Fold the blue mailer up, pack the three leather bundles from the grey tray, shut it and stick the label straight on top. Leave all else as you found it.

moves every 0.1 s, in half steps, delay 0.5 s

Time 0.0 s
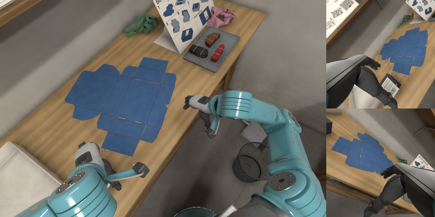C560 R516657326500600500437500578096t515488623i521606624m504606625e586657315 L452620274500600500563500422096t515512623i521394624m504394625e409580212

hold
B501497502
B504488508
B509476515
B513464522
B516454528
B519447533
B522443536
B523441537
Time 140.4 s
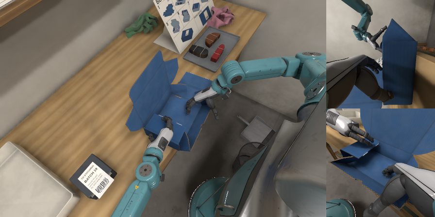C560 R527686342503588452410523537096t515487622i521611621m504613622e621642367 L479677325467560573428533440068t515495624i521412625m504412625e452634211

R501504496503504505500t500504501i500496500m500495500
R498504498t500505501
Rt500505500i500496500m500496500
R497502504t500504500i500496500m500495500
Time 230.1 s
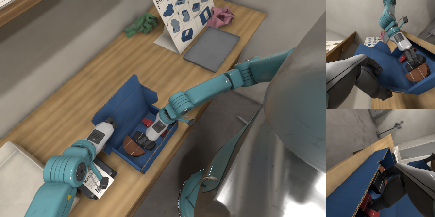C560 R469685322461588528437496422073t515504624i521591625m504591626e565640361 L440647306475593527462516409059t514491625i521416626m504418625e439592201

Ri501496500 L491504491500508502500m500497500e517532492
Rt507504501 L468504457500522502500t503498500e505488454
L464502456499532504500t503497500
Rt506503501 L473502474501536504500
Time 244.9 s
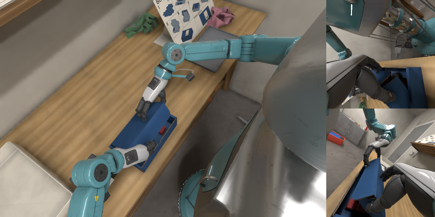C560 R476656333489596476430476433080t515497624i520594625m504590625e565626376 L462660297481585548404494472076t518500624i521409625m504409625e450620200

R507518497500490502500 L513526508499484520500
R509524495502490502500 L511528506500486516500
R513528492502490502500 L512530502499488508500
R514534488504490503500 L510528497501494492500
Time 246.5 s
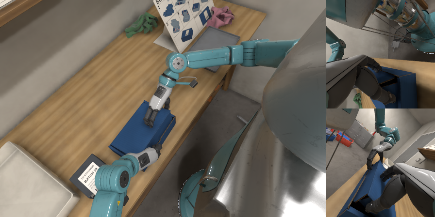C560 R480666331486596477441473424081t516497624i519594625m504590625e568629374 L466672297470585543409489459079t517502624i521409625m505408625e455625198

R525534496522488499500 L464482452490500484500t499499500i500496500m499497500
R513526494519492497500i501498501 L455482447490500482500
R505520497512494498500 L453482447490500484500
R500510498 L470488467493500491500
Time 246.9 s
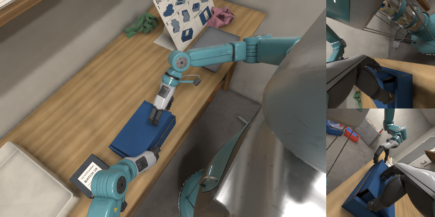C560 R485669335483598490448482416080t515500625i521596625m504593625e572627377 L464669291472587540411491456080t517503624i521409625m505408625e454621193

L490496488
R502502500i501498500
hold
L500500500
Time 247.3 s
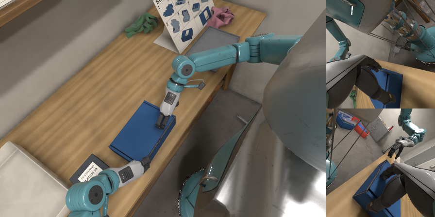C560 R488674335484599501453494412082t515499624i521596625m504595625e573627376 L456665280482592534410499456082t516502624i521405625m504405625e453614187

hold
hold
L502500500
hold
hold
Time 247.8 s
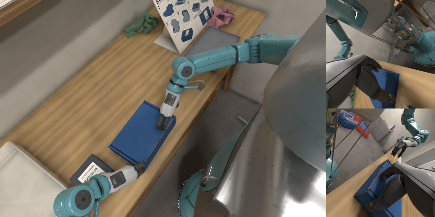C560 R488675335484599501454494412082t515499624i521595625m504595625e573627376 L455665279484593533410499456082t516502624i521405625m504405625e452613186

hold
R500490500t500506500i500493500m500494500 L493498495505486495500t499493500i500507500m500506500
R500478500t500511500i500488500m500489500 L487496490511472492500t499487500i500512500m500511500
R498470500t500512500i500488500m500488500 L486496486516466490500t500487500i500513500m500512500
R500472498t500511500i500488500m500488500 L484498488516464490500t500488500i500513500m500512500
R500474500t500511500i500489500m500489500 L485498490516464490500t500489500i500512500m500512500
R500476502t500509500i500495500m500495500 L485498490515464492500t500490500i500512500m500512500
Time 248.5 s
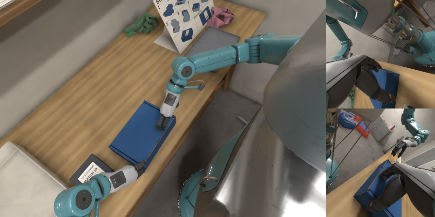C560 R489674335484599501454494412079t515500624i522593625m504594625e573627377 L455665278484593533412501453080t516501624i521406625m504406625e453613185

R500478500t500503500i500496500m500495500 L486498488515464492500t500491500i500505500m500505500
R500482500502502500500t500503500m500498500 L488498488516466490500t500498500i500505500m500505500
R498484502503502505500i500497500 L487498490516466490500t500498500
R497484506505504507500t500509499i499493499m500496499 L487498490515464492500t500497500
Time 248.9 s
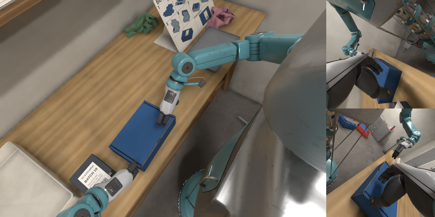C560 R489668335484599502454494411049t515514624i521577625m504578625e572625378 L451664276481590539427513433048t515485624i521423625m504422625e457609176

R495486509505504509500t500501500i500501500m500499500 L487498490515464492500t500493499i500504499m500502499
R492488513505504509500i500502500 L487498490514466490500t500499500i501500500m500501500
R490490515505502507500m500502500 L489498492511470492500t500497500i500502500m500502500
R490490517505502507500m500501500 L495498495511476494500t501491498i500506499m500504499e522512485
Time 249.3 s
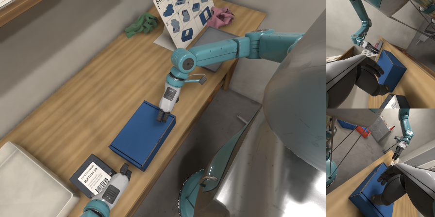C560 R488664335483599503453495412040t515519625i521573625m504574625e572624379 L448663274476587543448526419033t515479624i521431625m505430625e461604169

R489490519503504507500 L496498497511478495500t500500501i500499500m499500500e545544480
R489490521503504507500 L493498495511472494500t500503501
R486492524505504505500 L487498490513466492500
R484492526505504505500 L484500486514464490500e620600493
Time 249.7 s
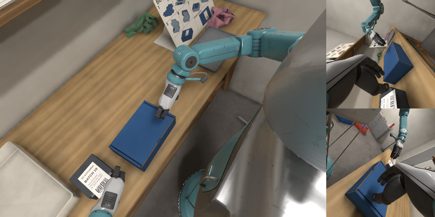C560 R487661337478597507451495413038t515521624i521573625m504573625e573623380 L445663272471585545471537412028t515475624i521433625m505432625e462600166

R484492526505502507500 L486498488515464492500
R484494528505502507500 L487498490515464492500
R484496528503502507500 L487498490513464492500e621586546
R482494528503502507500 L485498490514464490500e622582562
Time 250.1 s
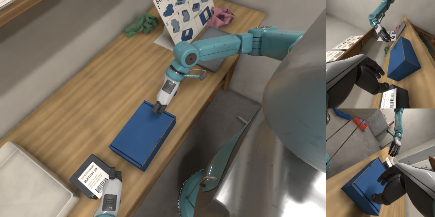C560 R484659342474596511449495414039t515520624i521574625m504574625e574622381 L444662271466582546490546412027t515474625i521432625m504432625e476613162

R484494528503504505500 L487498490516464490500
R484496528505504505500 L487498492516464490500e591548568
R482498528505502505500 L487498492513464492500e582540573
R482498528503502505500 L487496492513464492500e577534580
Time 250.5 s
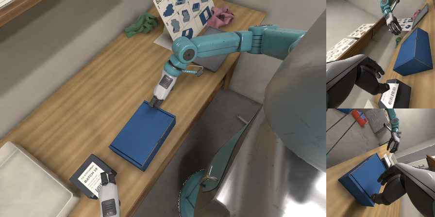C560 R480658348469594514448496415039t515520624i521574625m504574625e573621381 L441661269460580545516555418028t515475625i521432625m504432625e501632167

R482498528503502505500 L485496492515464492500e573528585
R484498528503502507500 L485496492516464490500e566522590
R484500528503502505500 L485498492514466490500e558516591
R489500519502502502500 L491498495509478495500
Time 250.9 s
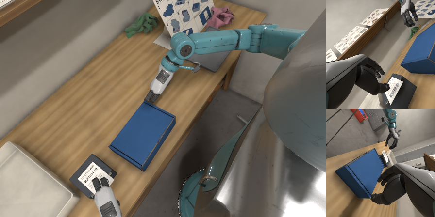C560 R476657354466593518446496416039t515520624i521574625m504574625e572620382 L438661266454578543540561432028t515475625i521432625m504432625e521643181

L496498497502490498500
L500500498500498500500
hold
hold
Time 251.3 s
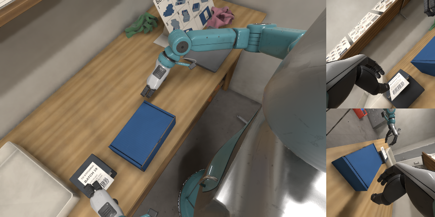C560 R473657360463591520445496416039t515520624i521574625m504574625e571620382 L434660264449577539560564451028t515475625i521432625m504432625e535648199

hold
B492501500
B477503500
B465504500
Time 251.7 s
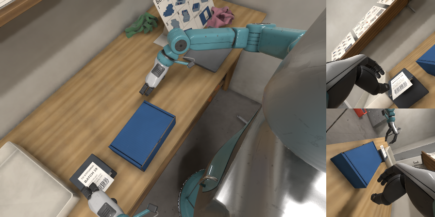C560 R472657361463591520445496417039t515520624i521574625m504574625e571619382 L434660264448577538562564455028t515475625i521432625m504432625e537648203

B462504500
B469503500
B485502500
R495504505500500500500
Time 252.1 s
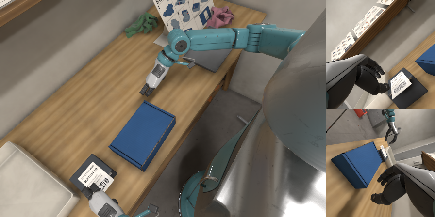C560 R474657359464591520445496417039t515520624i521574625m504574625e574620379 L436661262448577537562564455028t515475625i521432625m504432625e540648200

hold
hold
hold
hold
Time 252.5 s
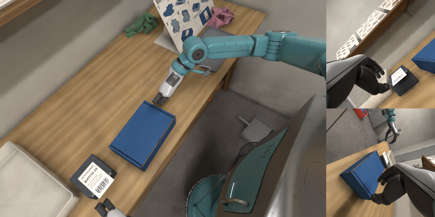C560 R486656349463591520445496417039t515520624i521574625m504574625e584620370 L447660252448576538562564455028t515475625i521432625m504432625e550648191

hold
L497528518507500509500
L495554536515500520500
L490560539519498525500
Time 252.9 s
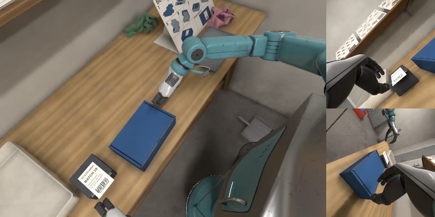C560 R484657350463591520445496417039t515520624i521574625m504574625e583620371 L446660253448577538562564455028t515475625i521432625m504432625e549648192

L485552534519498525500e430504454
L479544531517498523500e411506457
L474538527514498518500e409506475
L468524524510500516500e424508497
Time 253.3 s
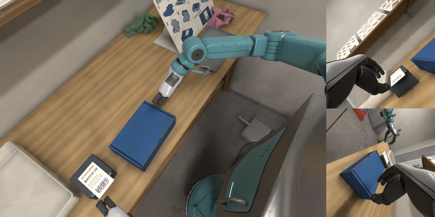C560 R484657350463591520445496417039t515520624i521574625m504574625e583620371 L446665257443571541557570458028t515475625i521432625m504432625e547648189

L466512523506500511500
L471506522
L477502517502500502500
L487500508
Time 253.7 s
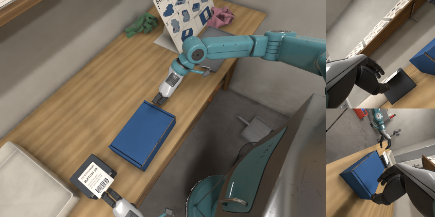C560 R484657350463591520445496417039t515520624i521574625m504574625e583620371 L441675264432555548545583468028t515475625i521432625m504432625e531649182

hold
hold
hold
Lt500493499i500504500m501504500
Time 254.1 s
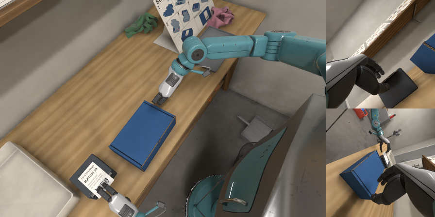C560 R484657350463591520445496417039t515520624i521574625m504574625e583620371 L435676268429550550541587471028t515475625i521432625m504432625e522651185

hold
Li500504500m500504500
Lt500496500i500504500m500504500
Li500504500m500504500
Lt500498500i500504500m500504500
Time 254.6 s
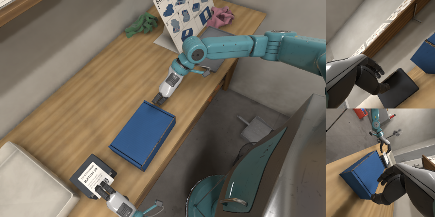C560 R484657350463591520445496417039t515520624i521574625m504574625e583620371 L434676269429550550540587471027t515474625i521432625m504432625e521651185

Lt500497500i500504500m500505500
Lt500497500i500504500m500504500
Lt499497500i500504500m500505500
Lt499496500i500504500m500505500
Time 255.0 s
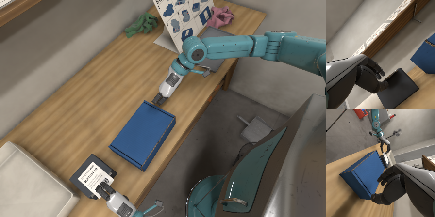C560 R484657350463591520445496417039t515520624i521574625m504574625e583620371 L434676269429550550540587471014t516467624i521438625m504438625e521651185

Li500504500m500505500
Lt500496500i500505500m500505500
Lt500497500i500505500m500500499
Lt501489496i499506497m500503498
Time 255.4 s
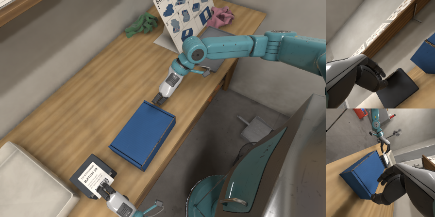C560 R484657350463591520445496417039t515520624i521574625m504574625e583620371 L434676269429550550540587471006t516464624i521443625m504443625e521651185

Lt503477490i498512494m500507496
Lt504469484i498518490m501510495
Lt504472486m501511495
Li499519490m501512494
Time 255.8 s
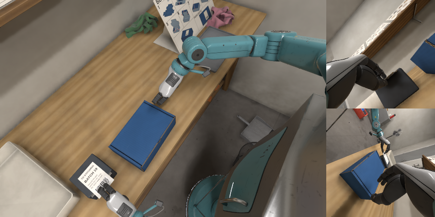C560 R484657350463591520445496417039t515520624i521574625m504574625e583620371 L434676268429550550540587471001t515463625i522447626m504447626e521651185

hold
L500506500
Li498518491
L502500498
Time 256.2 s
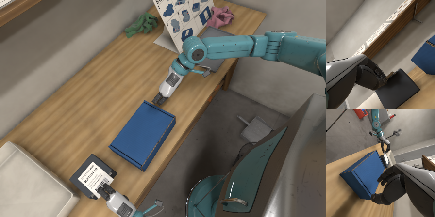C560 R484657350463591520445496417039t515520624i521574625m504574625e583620371 L434675269429549550540587472000t515458623i521448625m505447625e521651185

L509486493
L520472487499500496500
L536458477497500495500
L543448470497500495500
L543442468497500495500
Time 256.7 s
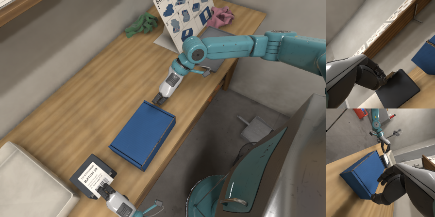C560 R484657350463591520445496417039t515520624i521574625m504574625e583620371 L434675269429549550540587472000t515458623i522448625m504447625e521651185

L545434466
L547426466498500498500
L538440473
L518470488
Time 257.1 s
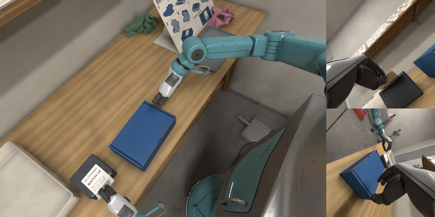C560 R484657350463591520445496417039t515520624i521574625m504574625e583620371 L439669265430552549542586470000t515458623i522448625m504448625e532649182

L502494498
hold
hold
hold
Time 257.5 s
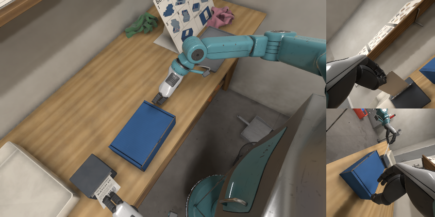C560 R484657350463591520445496417039t515520624i521574625m504574625e583620371 L449655258432555548545584468000t515458623i522448625m504448625e549645182

hold
Le493498493
Le488498486
Le484498482
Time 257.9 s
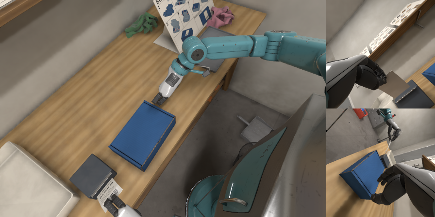C560 R484657350463591520445496417039t515520624i521574625m504574625e583620371 L450653257431554548544584468000t515458623i522448625m504448625e549645181

L500500500e478496473
Le462492458
Le443486445
Le428480439
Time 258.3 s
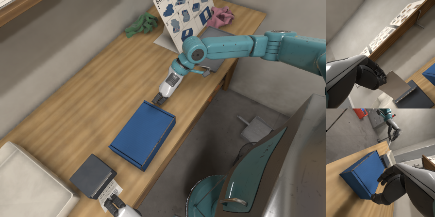C560 R484657350463591520445496417039t515520624i521574625m504574625e583619371 L450653257431554549544584469000t515458623i522448625m504448625e548644180

Le419476442
Le416474450
Le413472457
Le412468465
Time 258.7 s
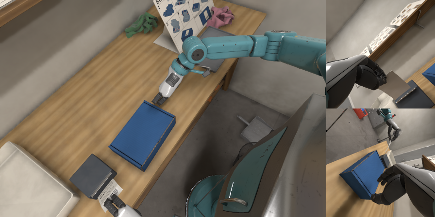C560 R484657350463591520445496417039t515520624i521574625m504574625e583620371 L450653257431554548544584469000t515458623i522448625m504448625e540643172

Le411466473
Le414466482
Le417466490
L500500502t503475488e422466497
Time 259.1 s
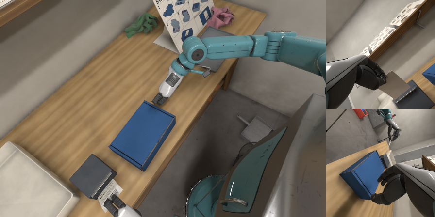C560 R484657350463591520445496417039t515520624i521574625m504574625e583620371 L450653257431554548544584469000t515458623i522448625m504448625e523637160

Le427468502
Le432470506
Le438472509
L500500500e444472512
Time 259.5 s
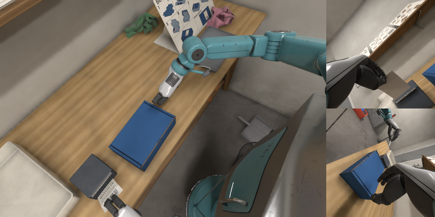C560 R484657350463591520445496417039t515520624i521574625m504574625e583620371 L450653257431554548544584469000t515458623i522448625m504448625e505630156

L501498504e451478515
R490498499 L514484532e474510529
R478498499 L531470567500498500500e499550548
R472498498 L539472591502498502500e516576569
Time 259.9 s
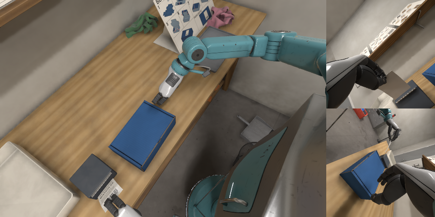C560 R484657350463591520445496417039t515520624i521574625m504574625e583620371 L450653257431554548544584469000t515458623i522448625m504448625e491624157

R472498498 L538482598502498502500e522582584
R472498498 L538492600502498502500e527576595
R472500498 L536496600502498502500e528566599
R472502496 L534496600502498502500e528554603
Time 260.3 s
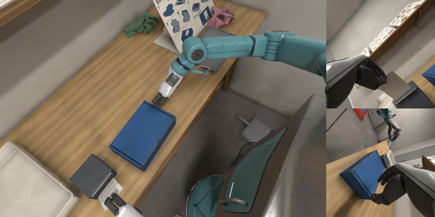C560 R483656349463591520445496417039t515520624i521574625m504574625e581620370 L452651262431554548544584469000t515458623i522448625m504448625e485626163

R472504496 L530500601e525544605
R472506498 L524504602502500502500e525534605
R474510498 L519510604502498502500e523522604
R476512499 L513520603e519510604
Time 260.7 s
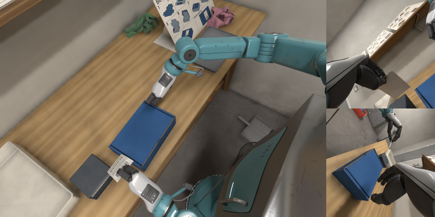C560 R477656349463591520445496417039t515520624i521574625m504574625e575620369 L460647282429552547544585471000t515458623i522448625m504448625e490642183

R478514497 L508526596e508500596
R486510498 L505520561502500500500e501496561
R494504499 L501508522
hold
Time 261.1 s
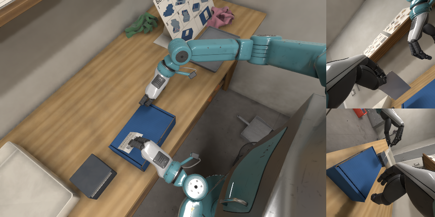C560 R471657348463591520445496417039t515520624i521574625m504574625e569620367 L465648304427551546542586472000t515458623i522448625m504448625e496650206

L500500498
hold
hold
R498500502 L498502500t502475488m501512494
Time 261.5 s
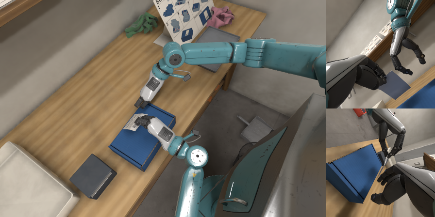C560 R467660348463591520445496417039t515520624i521574625m504574625e567621365 L467652321426549546542587474000t515458623i522448625m504448625e497649220

R498500502
hold
hold
R482504485 L500522500500498500500
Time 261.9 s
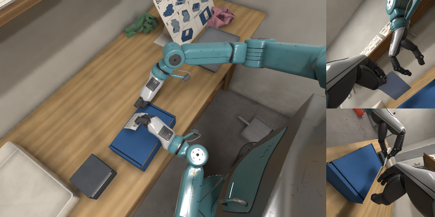C560 R467660348463591520445496417039t515520624i521574625m504574625e567621365 L467652321427550546542587474000t515458623i522448625m504448625e497649220

R464510469 L502542498
R455512459 L511550494500498500500
R458512458 L518546488
R464512454 L522542487
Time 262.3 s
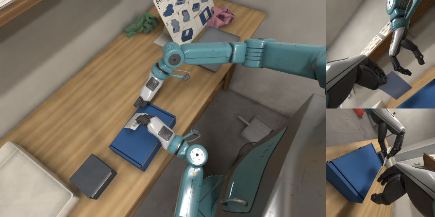C560 R467660348463591520445496417039t515520624i521574625m504574625e566621365 L467652320427550546542587474000t515458623i522449624m509448625e497649219

R471516451 L522540487t503475487m496512492
R475516448 L518540488
R479518448 L513536494
R491536464 L507522497
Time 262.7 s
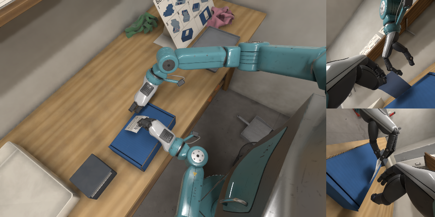C560 R460662342463591520445496417039t515520624i521574625m504574625e558621360 L468660320426550545542587474000t515458623i522449624m509448625e500650219

R504552484 L502510498498500498500
R508548497
R504534499
R502518498 Lt504475488m497513493
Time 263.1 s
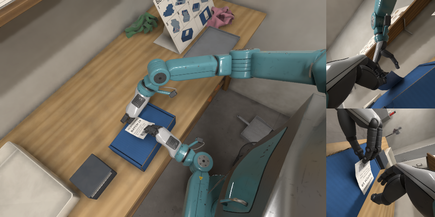C560 R454665331463591520445496417039t515520624i521574625m504574625e552623354 L472668317426549545542587474000t516458623i522449624m509449624e503651219

L500500500
Ri501502501
Lt505474487m503509495
Lt503480491i498512494m503507496
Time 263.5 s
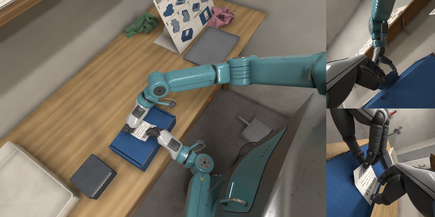C560 R454673328463590520445496417039t515520624i521573625m504574625e553626351 L472671317426550545543586474000t516458623i522449624m509449624e503652219

R502516502t502501500i501503501 Lt501493498i499504498m501502499
Lt500501500i500499500m499500500
Ri501504501 Lt500502500m498499500
Rt503501500 Lt500502500i501498500m499498500
